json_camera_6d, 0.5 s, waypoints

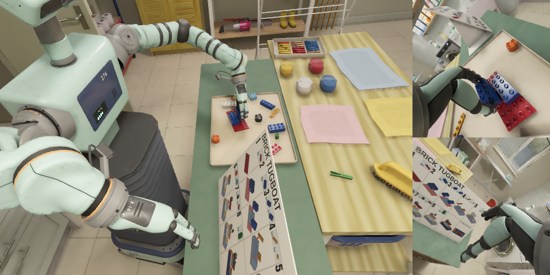R -67 160 402, 11 66 74, 97 9 -22, 81, tips 13 -10 103, 18 89 104, 3 90 105. L 147 -115 1016, 11 67 74, -23 -71 67, 59, tips 12 -7 105, 20 -79 107, 5 -78 105. Base. Camera 748, -11 -67 -74
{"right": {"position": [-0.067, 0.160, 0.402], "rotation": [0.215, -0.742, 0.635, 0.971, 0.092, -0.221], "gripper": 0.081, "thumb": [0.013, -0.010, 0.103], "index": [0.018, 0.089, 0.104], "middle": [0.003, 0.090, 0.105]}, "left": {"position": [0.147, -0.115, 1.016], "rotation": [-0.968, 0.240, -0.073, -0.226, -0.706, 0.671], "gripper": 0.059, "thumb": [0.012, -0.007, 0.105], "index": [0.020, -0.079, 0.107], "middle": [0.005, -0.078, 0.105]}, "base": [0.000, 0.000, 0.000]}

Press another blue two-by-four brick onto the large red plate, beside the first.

{"right": {"position": [-0.067, 0.160, 0.402], "rotation": [0.215, -0.743, 0.634, 0.971, 0.092, -0.222], "gripper": 0.081, "thumb": [0.013, -0.010, 0.103], "index": [0.018, 0.089, 0.104], "middle": [0.003, 0.090, 0.105]}, "left": {"position": [0.147, -0.105, 1.031], "rotation": [-0.964, 0.263, -0.047, -0.226, -0.708, 0.669], "gripper": 0.045, "thumb": [0.011, -0.023, 0.104], "index": [0.020, -0.076, 0.107], "middle": [0.005, -0.065, 0.104]}, "base": [0.000, 0.000, 0.000]}
